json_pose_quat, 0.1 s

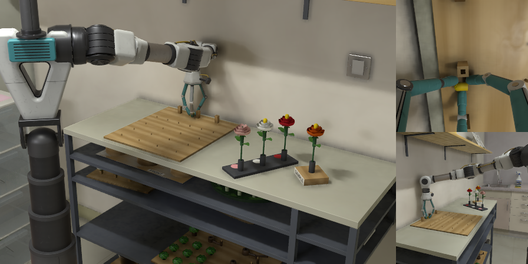R 560 -607 21, 0 0 -100, -22 98 0, 16, tips 0 -14 199, 12 7 199, -13 8 200. Base. Camera -1778 -198 927, 91 -17 -39, -18 -98 1
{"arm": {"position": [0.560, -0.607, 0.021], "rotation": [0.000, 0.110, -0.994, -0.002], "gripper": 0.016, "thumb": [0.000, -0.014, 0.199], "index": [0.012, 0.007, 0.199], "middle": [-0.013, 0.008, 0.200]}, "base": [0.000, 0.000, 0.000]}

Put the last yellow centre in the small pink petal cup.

{"arm": {"position": [0.559, -0.607, 0.027], "gripper": 0.001, "thumb": [0.000, -0.012, 0.198], "index": [0.010, 0.005, 0.198], "middle": [-0.009, 0.005, 0.199]}}
